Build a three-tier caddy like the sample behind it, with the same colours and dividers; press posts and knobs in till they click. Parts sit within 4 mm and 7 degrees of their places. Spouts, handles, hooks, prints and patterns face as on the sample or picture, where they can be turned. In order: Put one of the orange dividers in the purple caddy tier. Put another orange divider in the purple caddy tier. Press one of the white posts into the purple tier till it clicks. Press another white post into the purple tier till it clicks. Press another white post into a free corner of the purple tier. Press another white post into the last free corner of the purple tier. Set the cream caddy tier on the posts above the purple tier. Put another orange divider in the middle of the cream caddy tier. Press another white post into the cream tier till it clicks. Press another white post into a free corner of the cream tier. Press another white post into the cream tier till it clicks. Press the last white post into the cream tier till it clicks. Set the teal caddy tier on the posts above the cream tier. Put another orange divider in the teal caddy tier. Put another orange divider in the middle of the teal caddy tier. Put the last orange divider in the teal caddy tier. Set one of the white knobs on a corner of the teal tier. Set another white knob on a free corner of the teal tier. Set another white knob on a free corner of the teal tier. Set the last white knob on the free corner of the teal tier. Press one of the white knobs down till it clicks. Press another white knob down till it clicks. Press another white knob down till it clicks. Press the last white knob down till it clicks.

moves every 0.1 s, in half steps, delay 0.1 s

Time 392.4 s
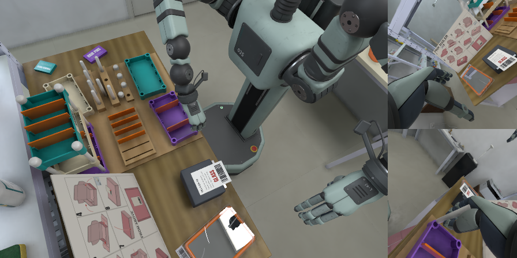C564 R517671343504600502546500411003t511531605i518550606m504543605r490542602e484586421 L575614272500600500584500554080t513510603i518411604m503411605r489410602e580554341

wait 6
R499500503
hold
hold
R500498504
hold
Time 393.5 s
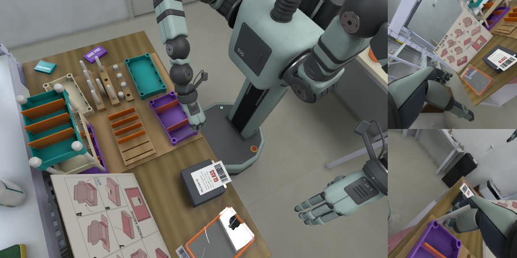C564 R516671343504600502546500411003t511531605i518550606m504543605r490542602e484586421 L575614272500600500584500554080t513510603i518411604m503411605r489410602e580554341

hold
R497502504
R496506505499502498500
R495508507
R495510507
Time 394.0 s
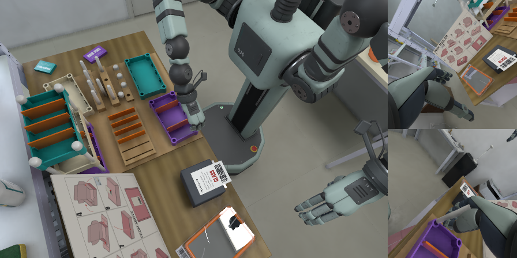C564 R516672343504600502545500411003t511531605i518550606m504543605r490542602e483587422 L575614272500600500584500554080t513510603i518411604m503411605r489410602e580554341

R497510504
R499508498t503505499
R500508496
R501508497
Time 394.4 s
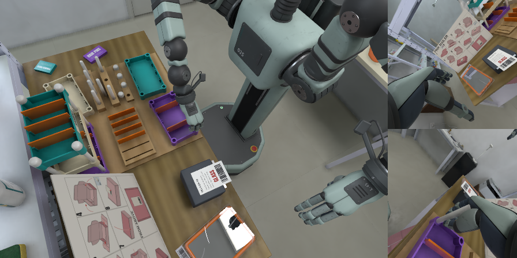C564 R515674343504600502545500411003t512531605i518550605m504543605r490542602e482588421 L575614272500600500584500554080t513510603i518411604m503411605r489410602e580554341

R501508502
R500508504
R500508504
hold
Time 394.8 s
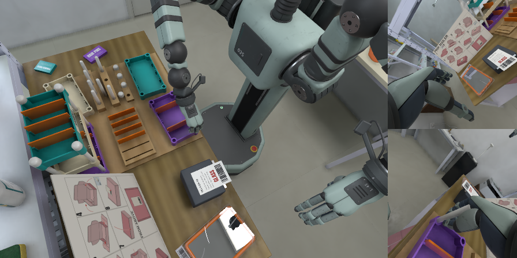C564 R515676343504600502545500411003t513531605i518550605m504543605r490542602e482590420 L575614272500600500584500554080t513510603i518411604m503411605r489410602e580554341

hold
hold
R501504502
R501512502t501504499i500496499
